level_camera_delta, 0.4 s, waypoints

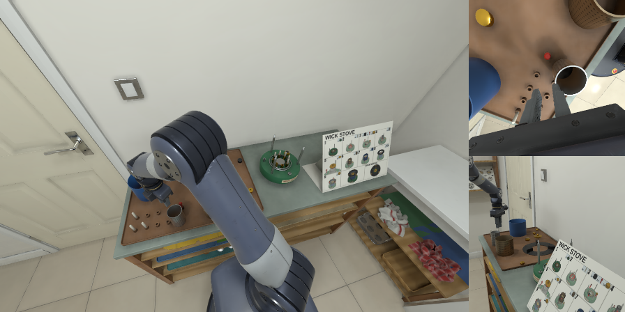R -285 621 351, 1 100 0, 86 -1 -51, 21. Base. Head -16 45. Camera 747, 0 71 70, 100 0 0

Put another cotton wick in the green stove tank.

R410528446499498500501 B500500500
